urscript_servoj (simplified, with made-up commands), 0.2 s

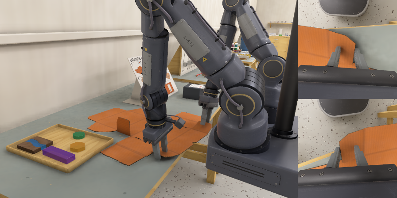R joints -6 37 -10 137 0 6 0, 300 -148 29, 1 24 -97, 4 97 24, 33. L joints 14 35 0 133 -30 13 14, 313 197 20, -1 -24 -97, 4 97 -24, 33. Torso joints 515. Base. Camera -119 885 462, 56 -78 -29, -81 -59 2
right: servoj([-0.1053, 0.6395, -0.1812, 2.3914, -0.0052, 0.1044, 0.0015])
right: rq_move(178)
left: servoj([0.2436, 0.6126, 0.0048, 2.3160, -0.5279, 0.2234, 0.2396])
left: rq_move(179)
set_torso([0.515])
set_base([0.000, 0.000, 0.0000])

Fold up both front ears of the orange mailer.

right: servoj([-0.1371, 0.6266, -0.1852, 2.3945, 0.0052, 0.1176, 0.0174])
right: rq_move(181)
left: servoj([0.2210, 0.5943, 0.0119, 2.3252, -0.5153, 0.2370, 0.2551])
left: rq_move(182)
set_base([0.000, 0.000, 0.0001])
